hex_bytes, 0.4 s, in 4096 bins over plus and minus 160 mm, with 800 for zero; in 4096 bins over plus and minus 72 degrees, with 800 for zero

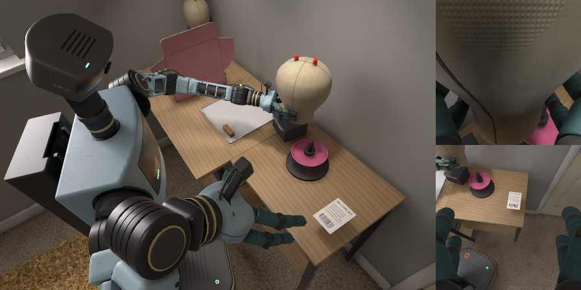R 15 405 204, 57 67 47, 63 1 -77, 112, tips 19 -66 131, 19 66 131, -19 66 131, -19 -66 131. L 193 696 728, 93 5 -37, -37 -1 -93, 99, tips 18 57 131, 19 -58 131, -19 -49 133, -19 50 133. Base. Camera 934, -11 77 63, 99 14 0

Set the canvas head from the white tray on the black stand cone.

80080080080080080000080080080080080080080080080080080080079AA1EA466548028163ED800800800800800800800800800800800800800800800
